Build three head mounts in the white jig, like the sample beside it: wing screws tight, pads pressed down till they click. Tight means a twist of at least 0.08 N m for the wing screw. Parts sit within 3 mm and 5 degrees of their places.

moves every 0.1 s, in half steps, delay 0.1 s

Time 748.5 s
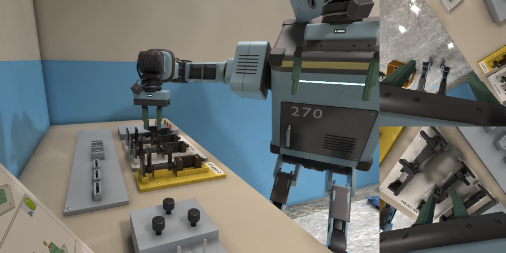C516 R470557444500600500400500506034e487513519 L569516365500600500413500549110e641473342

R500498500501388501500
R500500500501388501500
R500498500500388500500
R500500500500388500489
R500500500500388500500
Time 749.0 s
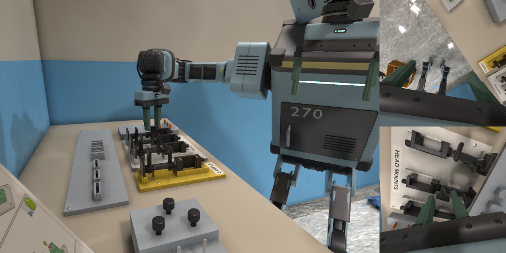C516 R470556444500600500447500415034e487513519 L569516365500600500413500549110e641473342

R500498500500390500471e499496501
R500500500500420500500
R500500500500466500500
hold
R500500500500502500500
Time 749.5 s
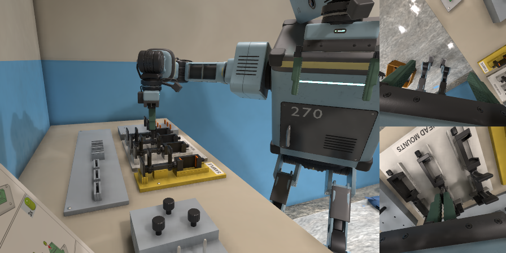C516 R470556444500600500512500401006e487512519 L569516365500600500413500549110e641473342

R500500500500536500500
R500500500500580500500
R500500500500606500500
R500500500500612500500
R500500500500612500500e497494500
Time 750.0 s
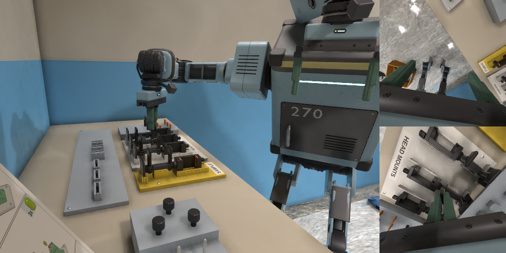C516 R470556444499600500443499418006e487513519 L569516365500600500413500549110e641473342

R500500500500612500500
R500500500500612500500
R500500500500612500500
R500502500500612500500
R500500500500612500500
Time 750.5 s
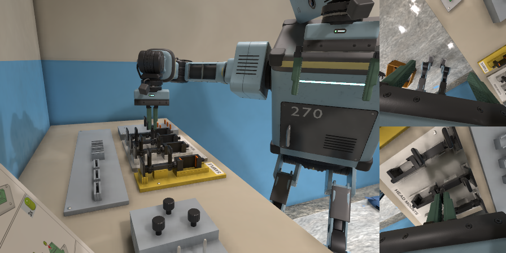C516 R470556444499600500401499510006e487513519 L569516365500600500413500549110e641473342

R499500501500612500500
R499502501500614500500e500496503
R500500500500614500500
R500500500500612500500
R500502500500612500500
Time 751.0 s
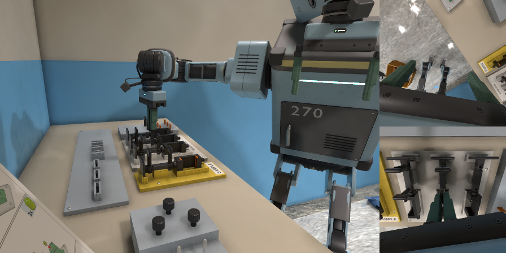C516 R470556444500600500452499588006e487512519 L569516365499600500413500549110e641473342

R500502500499612501500
R500500500499612501500e503496503 Le501500501
R499500501500612500500
R500502500500612500500
R500502500500614500500
